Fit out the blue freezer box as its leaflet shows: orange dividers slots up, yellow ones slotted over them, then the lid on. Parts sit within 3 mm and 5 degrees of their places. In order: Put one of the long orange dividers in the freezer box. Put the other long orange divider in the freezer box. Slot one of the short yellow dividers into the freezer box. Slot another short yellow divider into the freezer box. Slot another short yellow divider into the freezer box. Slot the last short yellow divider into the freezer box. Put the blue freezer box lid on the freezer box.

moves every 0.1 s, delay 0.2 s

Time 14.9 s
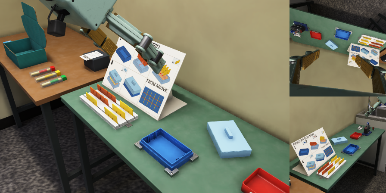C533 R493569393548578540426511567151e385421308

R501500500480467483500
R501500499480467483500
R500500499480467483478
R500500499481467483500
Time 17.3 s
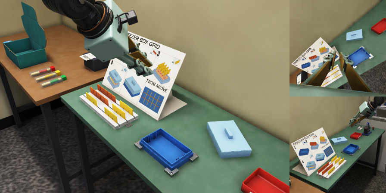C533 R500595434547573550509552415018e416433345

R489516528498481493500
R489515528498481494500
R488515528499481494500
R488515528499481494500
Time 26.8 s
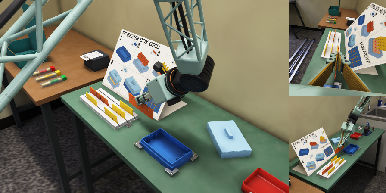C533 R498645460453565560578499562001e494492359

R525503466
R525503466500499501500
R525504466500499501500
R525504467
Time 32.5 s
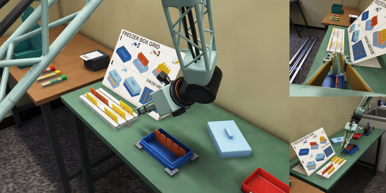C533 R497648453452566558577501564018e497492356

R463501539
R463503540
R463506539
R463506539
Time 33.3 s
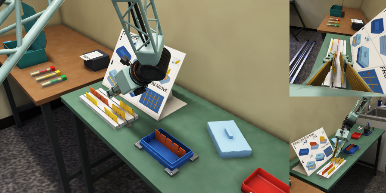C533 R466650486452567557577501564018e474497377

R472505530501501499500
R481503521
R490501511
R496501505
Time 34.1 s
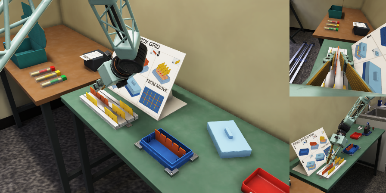C533 R451653502453567557578500563018e462503387

hold
hold
R499503502
R498506503
R497511505
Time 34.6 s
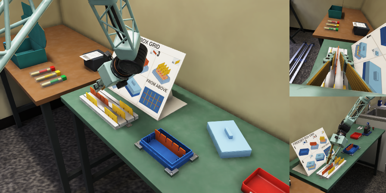C533 R451653502453567558578500563018e462503387

R496514505
R495515506
R495514506
R496510505
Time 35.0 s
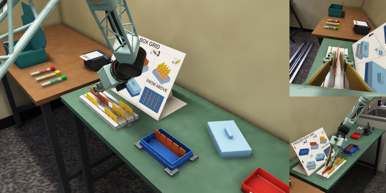C533 R449658504453567557577501563018e462507389

R498507503
R499503501
hold
R500500500
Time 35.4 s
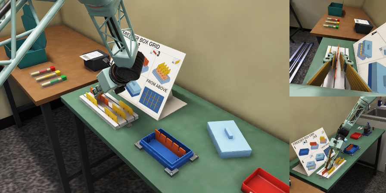C533 R448662506453567557577500563018e461511392

R500499500500500500482
R500500500
hold
hold
hold
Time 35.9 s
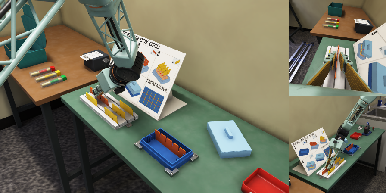C533 R448662506453567558577500563010e461511392

hold
R500499500
R500495500
R500488500
R501478499
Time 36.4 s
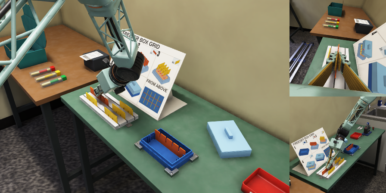C533 R448662506453567558578500563001e461511392

R502470498500500500500
R508470491
R514475483
R523484471
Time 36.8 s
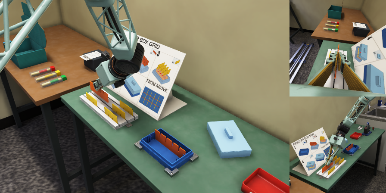C533 R449652505453567558578500563001e460505389

R530490464501499501500
R534495459
R535496458500499502500
R534496458
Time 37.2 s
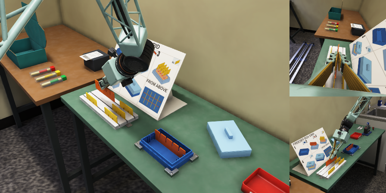C533 R459646493454566560578498562001e465496381

R534496458
R534496458
R534497458499499501500
R533499459
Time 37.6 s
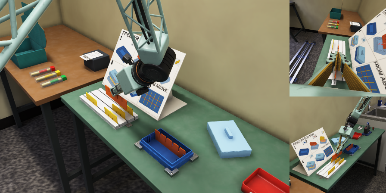C533 R473643475453565560578499562001e476491371

R532500462500499501500
R531503464
R530505465
R529506465
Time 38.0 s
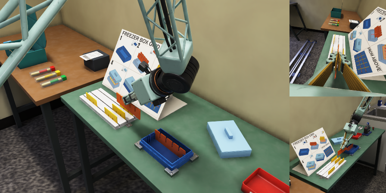C533 R486643458453564560578499562001e487487361

R528506465
R529506465500499501500
R529506465
R529506465
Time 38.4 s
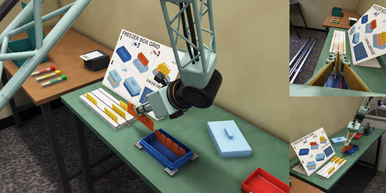C533 R497645444452564560578499562001e497488352

R528505465
R528505467
R525505470
R518505478500500500500
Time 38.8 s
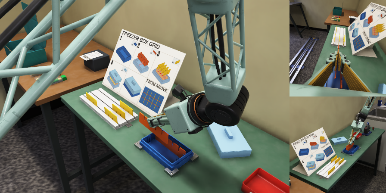C533 R509647429451563561578500563001e507489343

R511503486
R505502494
R502501498
hold
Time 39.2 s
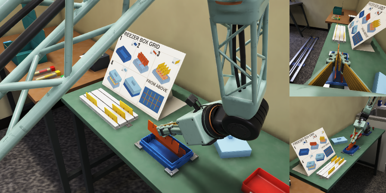C533 R516648420451562561578499563001e513490337

R500500500
hold
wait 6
R500504500500499501500
R500508499
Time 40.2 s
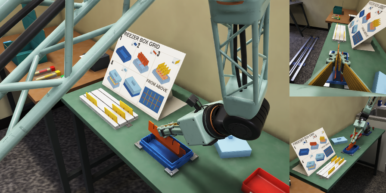C533 R516648420451563561578500563001e513490336

R500511500
R500510500
R500508500
R500506499
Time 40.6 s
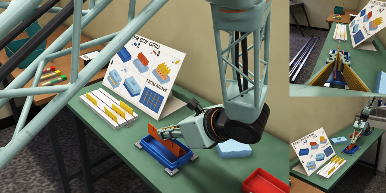C533 R516652420450562560577500564001e515493337

R501504499
R502504498
R501504499499500500500
R501505500499500499500
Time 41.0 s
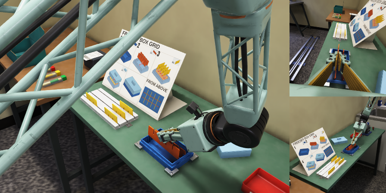C533 R516654420450562560577500563001e516495338

R499507501498500498500
R499509501497500498500
R498511502497500498500
R499511502498500498500
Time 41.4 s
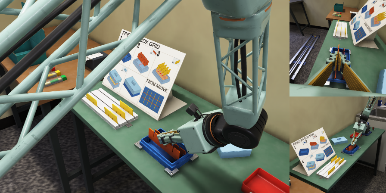C533 R516657420451564559577501564001e517496339

R499510501
R500508499
R500505500
R501503500
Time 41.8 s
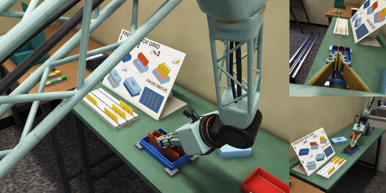C533 R516661420452566557577501564001e516498341

hold
hold
R500501500
hold
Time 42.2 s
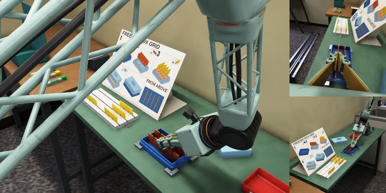C533 R516662420452566557577501563001e516499341

hold
R500501500500500500512
hold
hold
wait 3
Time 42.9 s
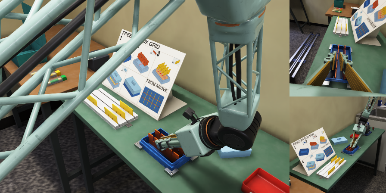C533 R516662420452567557577501563018e517499341

R500497500
R500492500
R499484501
R496476504
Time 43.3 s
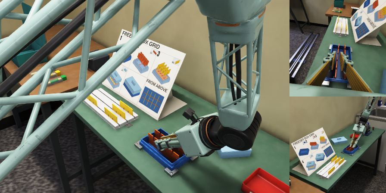C533 R516662420452566558577501563018e516499341

R490473512
R482478522
R474486532499500500500
R469491538
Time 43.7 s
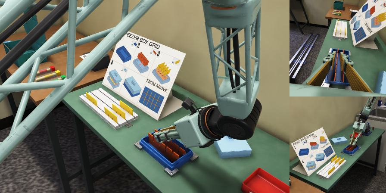C533 R514653422453567558578500563018e512492340

R467493540500500499500
R468495541500500499500
R467497541
R468501541500501500500
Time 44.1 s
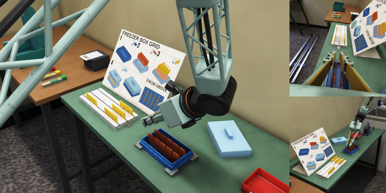C533 R503649437453568556577501563018e501488349

R467505541
R467507541501501499500
R469509539
R471509536500501499500
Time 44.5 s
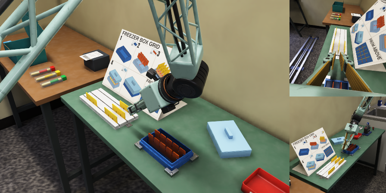C533 R489648454453569555577502564018e490490360

R476507530
R483505521
R492502511
R497501505
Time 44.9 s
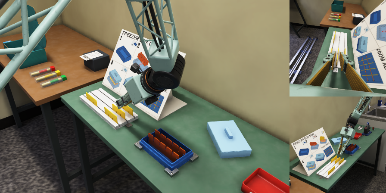C533 R476652471454570554577501564018e480494371

hold
R500501500
hold
hold
